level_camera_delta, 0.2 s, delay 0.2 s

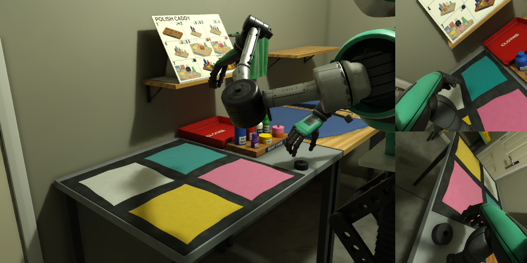R 380 495 1277, -12 97 23, -89 0 -46, 74, tips 15 3 124, 21 91 125, 4 91 125, -13 92 122, -28 93 108. L 107 229 1216, 0 100 0, 74 0 -67, 96, tips 15 12 123, 21 -106 124, 4 -106 125, -12 -107 122, -28 -104 102. Base. Camera 1365, -1 30 95, 100 3 0

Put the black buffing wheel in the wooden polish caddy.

R499519491500501500501t500500500i500500500m500500500r500500500l500499501 L500500500 B500500500
